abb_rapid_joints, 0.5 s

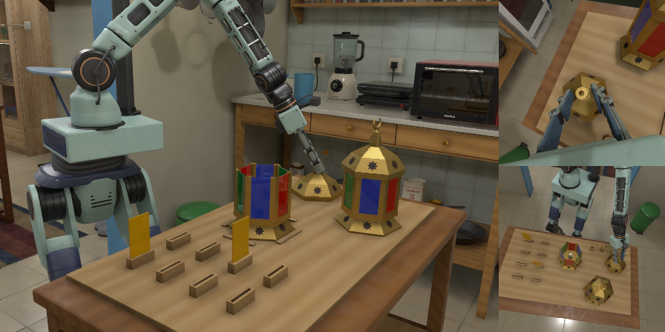R joints -74 41 -21 108 70 9 -57, 372 506 105, 32 39 -87, 77 -63 0, 43. Torso joints 387. Camera 1311 -483 480, -75 60 -28, 62 79 2
MoveAbsJ [-74.1,40.7,-20.9,108.2,70.0,8.6,-56.7], vmax, fine, tool0;
g_MoveTo 43.3;
Set_torso [387.4];

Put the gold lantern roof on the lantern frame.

g_MoveTo 0.4;
